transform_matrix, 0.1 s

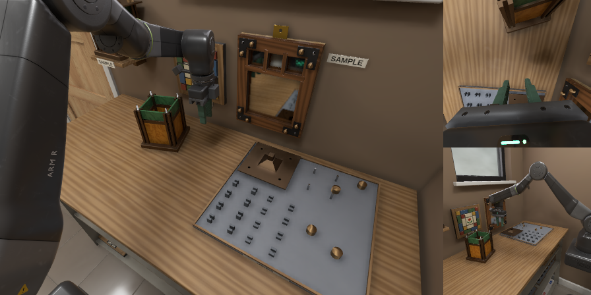R 700 122 181, 0 0 -100, 99 15 0, 33. Base. Camera 187 -252 596, 64 40 -66, 51 -86 -3
matrix: -0.150 0.989 -0.002 0.700 0.989 0.150 0.001 0.122 0.001 -0.002 -1.000 0.181; gripper: 0.033
base: 0.000 0.000 0.000

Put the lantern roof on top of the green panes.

matrix: -0.094 0.996 -0.003 0.715 0.996 0.094 0.001 0.057 0.002 -0.003 -1.000 0.165
